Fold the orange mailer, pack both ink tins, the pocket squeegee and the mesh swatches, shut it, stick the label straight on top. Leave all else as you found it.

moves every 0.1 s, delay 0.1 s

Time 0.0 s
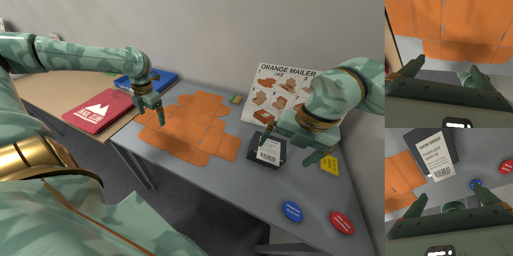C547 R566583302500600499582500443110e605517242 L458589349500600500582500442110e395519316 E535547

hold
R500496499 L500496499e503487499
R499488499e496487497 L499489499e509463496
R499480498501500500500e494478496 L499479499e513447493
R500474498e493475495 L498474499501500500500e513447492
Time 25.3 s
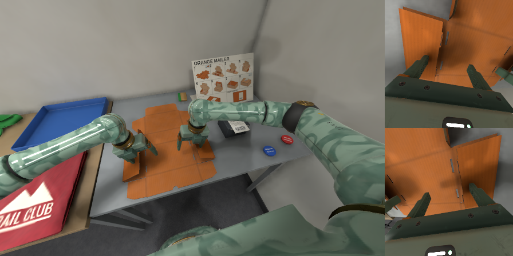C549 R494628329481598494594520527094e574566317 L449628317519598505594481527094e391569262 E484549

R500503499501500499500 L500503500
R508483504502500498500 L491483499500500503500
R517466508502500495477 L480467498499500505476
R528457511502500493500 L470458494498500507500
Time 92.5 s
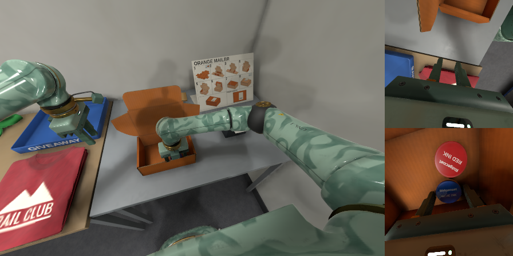C549 R481635318500600500596500527067e552566318 L413590316500600500528500404030e377547254 E484549

R500476500
R501452501
R507444503
R516449506
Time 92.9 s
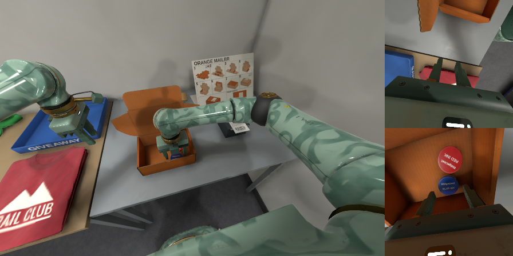C549 R481622318500600500596500527067e553560320 L413590316500600500528500404030e377547254 E484549

R530463513e531478505
R543479518e543489500
R551491521e549495496
R554496521500500500517e550498492
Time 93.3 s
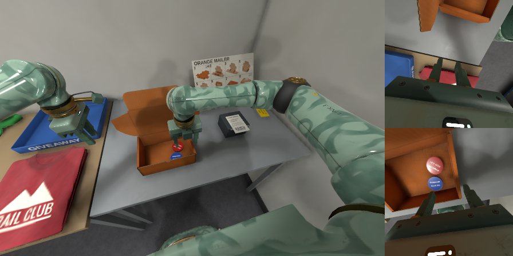C549 R495609325500600501596500527067e565550323 L413590316500600500528500404030e377547254 E484549

R554499519501501499500e549499488
R554499519e547498485
R554499519502501499500e545498482
R552500521503502499500
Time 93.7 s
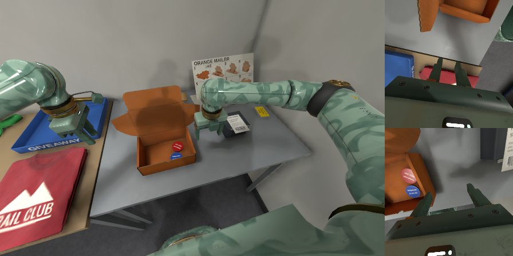C549 R518608334500600502597499526084e587550318 L413590316500600500528500404030e377546254 E484549

R543500531503502499500
R532500540503502500500
R514501549503502500500
R499501554503502499500
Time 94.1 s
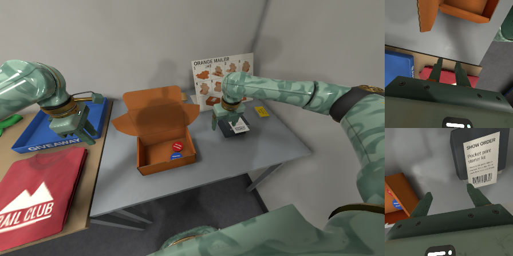C549 R535609349500600507597498523084e599549312 L413590316500600500528500404030e377547254 E484549

R488501555504501499500
R485501555504501499500
R483501554504502500500
R483501551504502500500
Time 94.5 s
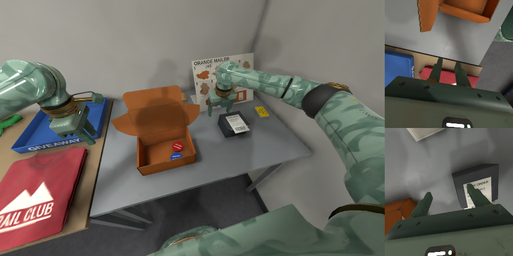C549 R530610373501599510598497521084e586551318 L413590316500600500528500404030e377547254 E484549

R488500531
R494499510
hold
hold
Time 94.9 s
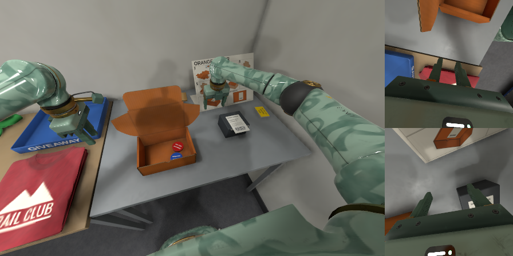C549 R527610384501599513598496520084e573552321 L413590316500600500528500404030e377547254 E484549

hold
hold
R501499499
R503499498 L501499499 B501500502
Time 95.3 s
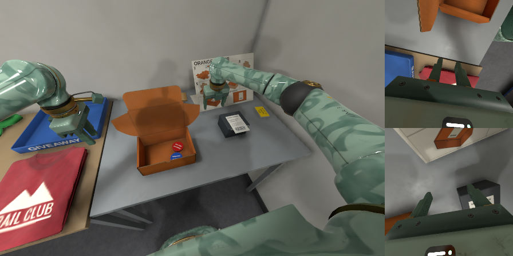C549 R526610383501599513598496520084e573552321 L413590316500600500528500404030e377547254 E484549

R504500497500501500500 L502499500500501501500 B502499504
R505500496 L504500500 B503498506
R507500494500501500500 L505500500500502500500e502504503 B504497507
R510499493500502500500 L506499500 B505497509
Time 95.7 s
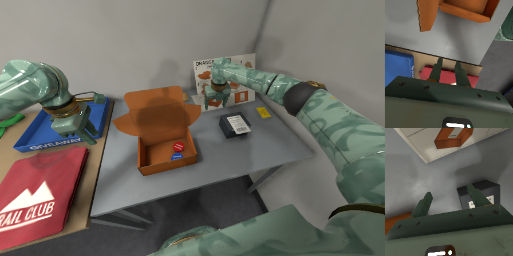C549 R528610382502599513598496519084e576552320 L414590316499600500527500404030e377546255 E484549

R512499491500503500500 L507499500500502500500 B505497511
R513499490500503500500 L507499501500503500500 B506497513
R514500488500503500500 L508500500500503500500 B507496514
R516500487500503500500 L509500500500503500500 B508495516
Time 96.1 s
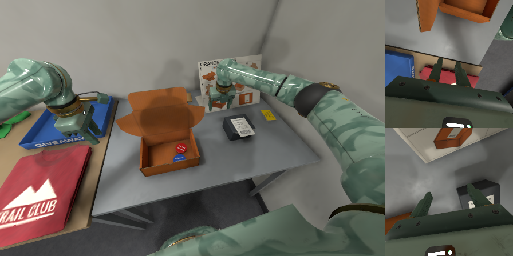C549 R534610378502599514599496515084e583552318 L417590316500600500523500403030e378547257 E484549

R517500486500503500500 L510500500500503500500 B509495517
R518499485500504500500 L511499500500504500500 B509495518
R519499484500504500500 L511499500500504500500 B510494520
R520499482500504500500 L512499499500504500500 B511494521
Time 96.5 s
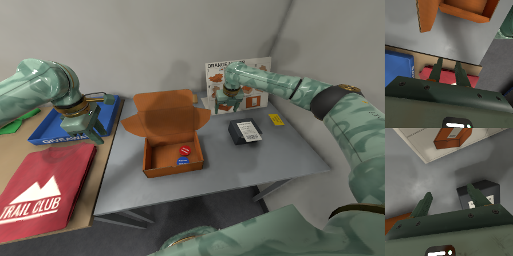C549 R541610372503599514599496509084e592551314 L421590316500600500518500402030e380547259 E484549

R520500481499504500500 L513500500500504500500 B511494522
R520501480499504500500 L513500500500505500500 B511494522
R521500479500505500500 L513499499500505500500 B512493523
R522499478500505500500 L513499498500505500500 B512493524
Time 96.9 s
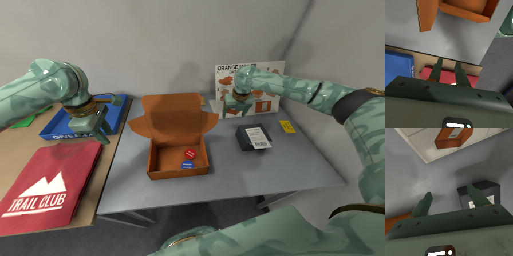C549 R550610364504599514600496503084e602550308 L427590316499600500512500401030e382547262 E484549

R521500478499505500500 L514500499500505500500 B512493524
R520500477499505500500 L514499498500505499500 B512493524
R520499477500505500500 L513499498500505499500 B512493524
R520499476500505500500 L514499498500505500500 B512493524
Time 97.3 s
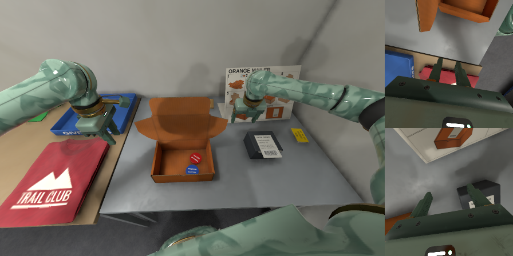C549 R559610355505599513600496495084e612549301 L433590316500600500504500400030e384547264 E484549

R519500476500505500500 L514500497500504500500 B512493524
R518500477499504500500 L513500497500504500500 B512493524
R517499477499504500500 L512500497500505500500 B512493523
R517499477500505500500 L512499497500505500500 B512494522
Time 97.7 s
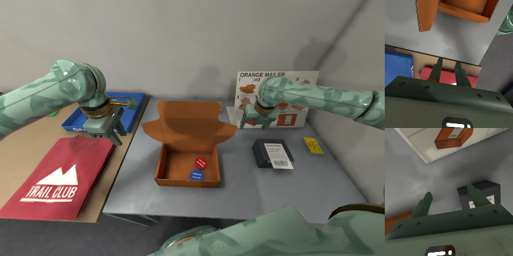C549 R568610343506599513599496488084e622546291 L439590315500600500496500400030e387547267 E484549

R516500478500505500500 L512499497500504500500 B511494522
R514499478500504500500 L511500496500504500500 B510494521
R513499479500503500500 L511500496500504500500 B510494520
R513500480499503500500 L511499497500504500500 B510495518
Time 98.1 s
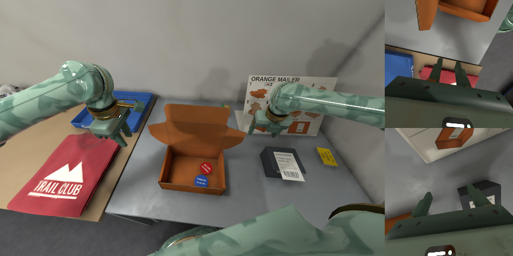C549 R574610335506599513598496482084e627544283 L443590314500600500491500400030e389547269 E484549

R511500482499504500500 L509499498500503500500e505504504 B509495517
R510499483500503500500 L508500497500503500500 B507495515
R509499484500503500500 L507500496 B507496514
R508500486 L507499497500502500500 B506497512
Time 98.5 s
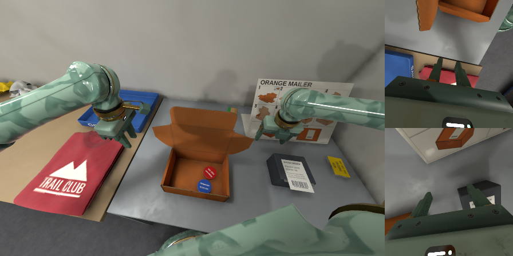C549 R579610327507599512597496477084e631540276 L448590312500600500486500401030e391548271 E484549

R506500489500502500500 L505500498500502500500 B505497511
R505500490500502500500 L504500498500502500500 B504497509
R504499491 L504499498 B504498507
R504499494500501500500 L503499499500501500500 B503498505
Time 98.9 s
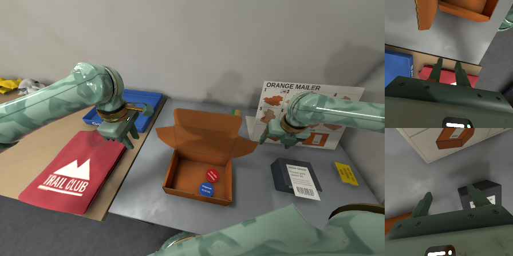C549 R581610323507599512597496474084e632539272 L450590312500600500483500401030e392548271 E484549

R502500497 B502499503
R501500498 L501499499
hold
L500500499
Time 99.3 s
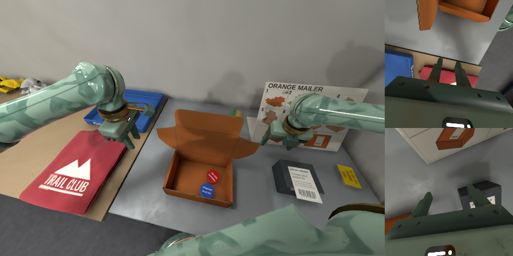C549 R582610322507599512596496474084e633538270 L450590312500600500483500402030e392548272 E484549

hold
hold
hold
R495502522501501500500
R489505544502502499500
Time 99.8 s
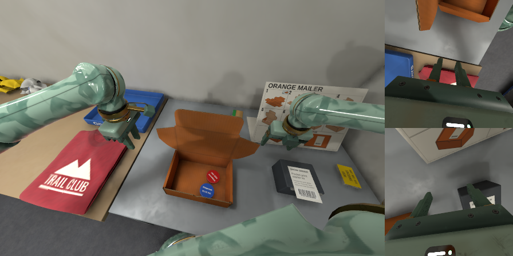C549 R582610322507599512596496474084e633538270 L450590312500600500483500402030e392548272 E484549

R478507550502502499500
R467507545503502498500
R460506539504502498500
R458506538504502498500
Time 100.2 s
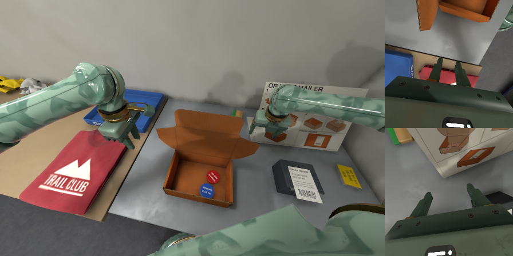C549 R571613342510599514595495471084e621548292 L450590312499600500483500402030e392548272 E484549

R460508540503501499500
R464510542503501499500e461511535
R476511547
R489513551
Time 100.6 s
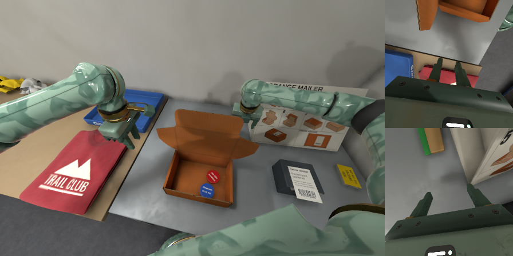C549 R557616357511598517595494468084e608552305 L450590312500600500483500402030e392548272 E484549

R503514552
R513514551
R522513548
R527511543
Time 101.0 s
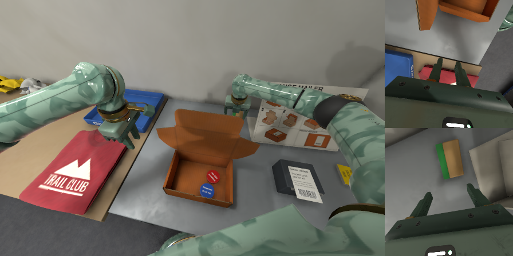C549 R556622379512598517595494468084e594557313 L450589312500600500483500402030e392548272 E484549

R520507526
R508502509501500500500
hold
hold
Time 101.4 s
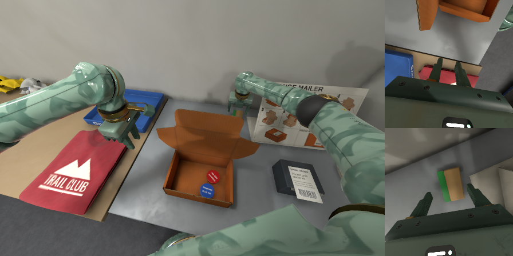C549 R564626391511598517595495468084e586559316 L450589312500600500483500402030e392548272 E484549

hold
hold
R504506498500500500491
R507512496
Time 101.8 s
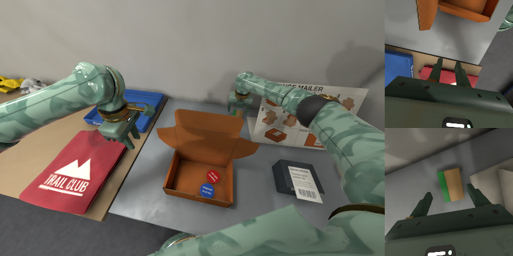C549 R564626391511598518595495468084e586559316 L450590312500600500483500402030e392548272 E484549

R505516497
R501517499
R500512499
R500505500
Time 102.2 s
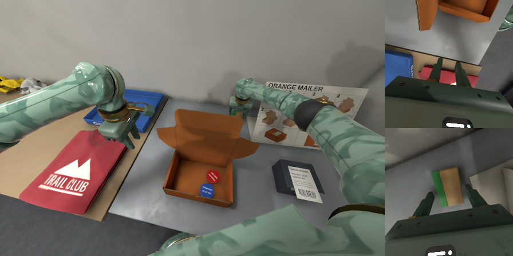C549 R565633391511598518595495468075e585561315 L450590312500600500483500402030e392548272 E484549

hold
hold
R499500499500500500479
hold
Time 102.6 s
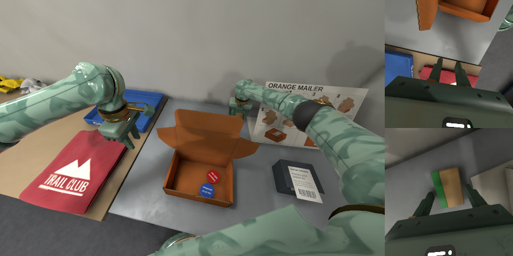C549 R565634391511598518595495468067e585562315 L450589312500600500483500402030e392548272 E484549

hold
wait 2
R500495500500500500492
R498490498
R483484489
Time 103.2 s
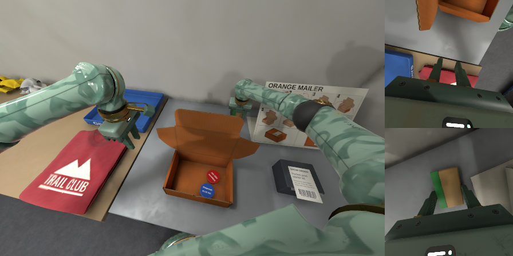C549 R565633391512598518595495468060e585562315 L450590312500600500483500402030e392548272 E484549

R470481481
R477487486
R491495495500500500500
hold
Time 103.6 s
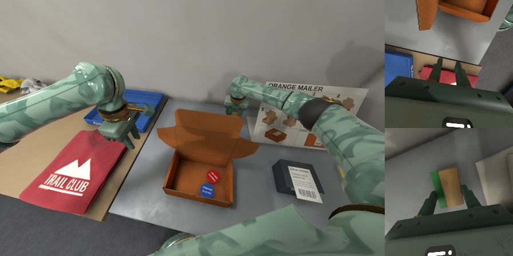C549 R557627385512598518595495468060e588560315 L450589312500600500483500402030e392548272 E484549

hold
R501499499
hold
R496495489e508494498
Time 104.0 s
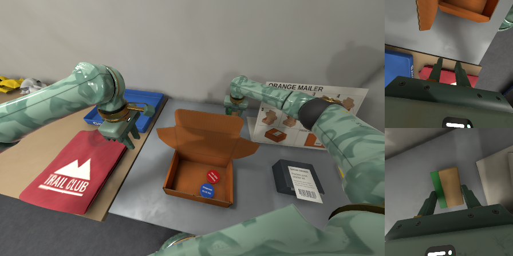C549 R556627385511598518595495468060e588560315 L450590312500600500483500402030e392548272 E484549

R489486471
R488480456
R492479449
R501480450
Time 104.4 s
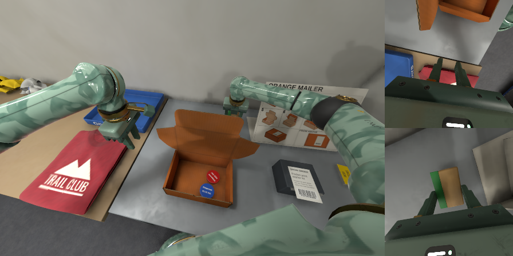C549 R553623374512598519595495468060e596557312 L450590312500600500483500402030e392548272 E484549

R513483452
R525486455
R535489458499499501500
R540491462
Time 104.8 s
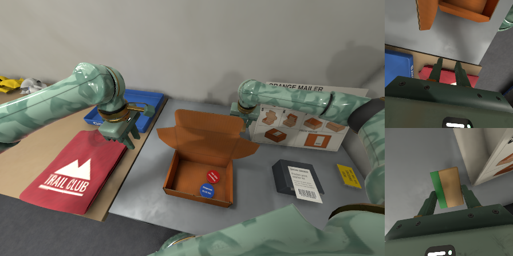C549 R558615354511598519595495468060e611552302 L450590312500600500483500402030e392548272 E484549

R542491464499499501500
R540492462498499500500
R535492458498499500500
R525493453499498501500
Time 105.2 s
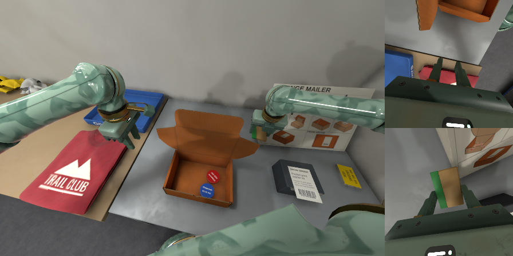C549 R575612338510598518595496470060e626545284 L450590312500600500483500402030e392548272 E484549

R513494449499498501500
R505496458
R501498479
hold
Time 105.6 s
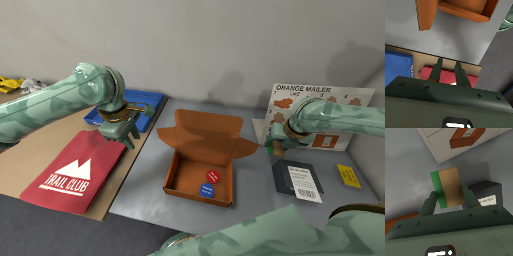C549 R582609319508598518596497472060e634537268 L450590312500600500483500402030e392548272 E484549

R500500500
hold
hold
hold
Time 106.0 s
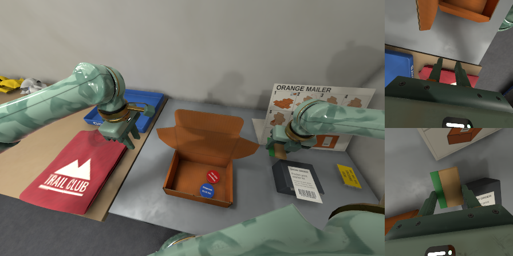C549 R582609318508598517596496472060e634536267 L450590312500600500483500402030e392548272 E484549

R501499499
hold
hold
hold
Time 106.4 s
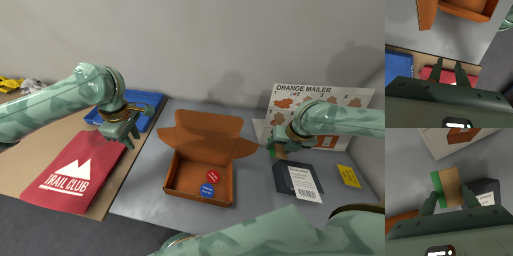C549 R583609318508598517596496472060e634536266 L450590312500600500483500402030e392548272 E484549

R500500500
R499500501 L499500500 B499500499
R497500503500499500500 L498500500 B498500497
R496499505 L496499501500499500500 B497500496
R495499508500498500500 L495499502500498500500 B496500494
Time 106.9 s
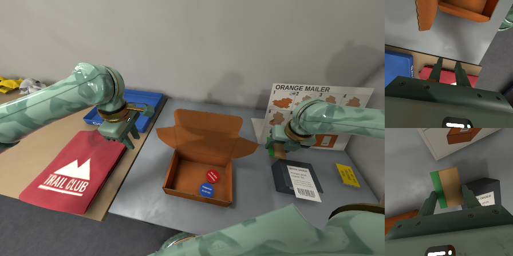C549 R582610319508598517596496473060e634536268 L450590312500600500483500401030e392548272 E484549

R493499510 L493499502 B494501492
R491499512500498500500 L492500503500498500500 B493501490
R489499513500498500500 L490500503500498500500 B492501489
R488500515500497500500 L489500504500497500500 B491501487
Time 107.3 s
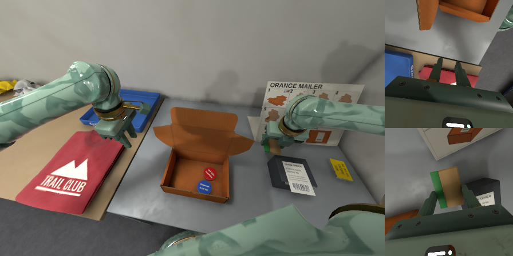C549 R579609323508598517597496476060e632539273 L446590313500600500486500401030e391548271 E484549

R487500517501497500500 L488499504500497500500 B489501485
R486499519501497500500 L487499503500497500500 B488501484
R484499520500497500500 L486499503501497500500 B488501483
R482499521500496500500 L484500505500496500500 B487501481
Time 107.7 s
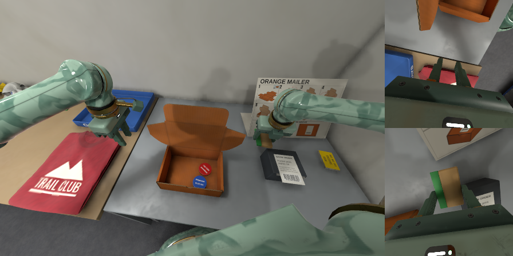C549 R573609331507598517598496480060e628543282 L441590315500600500490500400030e388548269 E484549

R481500522501496500500e485507523 L483500506500496500500 B486501480
R480499522501496501500e484505523 L483499504500496500500 B485501480
R479499523500496500500e482506524 L482499504500496500500 B485501479
R477500524500496500500 L481500504500496501500 B484501478
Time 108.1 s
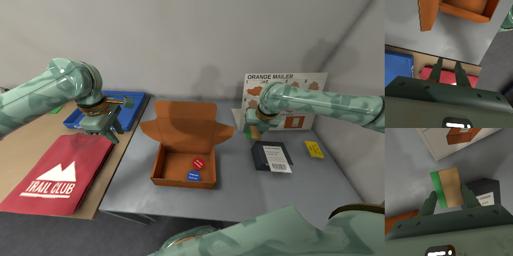C549 R564609341506598518599497486060e621546292 L433590317500600500496500400030e385548266 E484549

R476499525501496500500 L481500505500496501500 B484502477
R476499524501495500500 L480500504500496500500 B483502477
R475499524501495500500 L479499503501495500500 B483501476
R474499523500496500500 L480500503501495500500 B483501476
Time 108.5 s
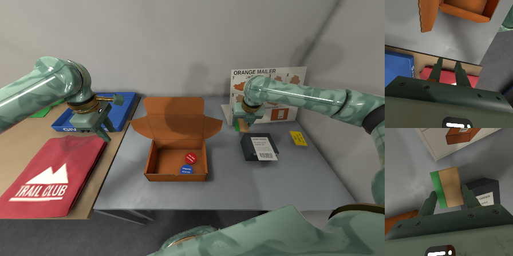C549 R554610352505598518600496492060e612550303 L425590319500600500502500400030e383548263 E484549

R475499523500496500500 L480499503500496500500 B483502477
R474499523501495500500 L480500503500496500500 B483502477
R473499522501495500500 L479499502500495500500 B484501477
R474499521500496501500 L480499502500495500500e496503495 B484501477
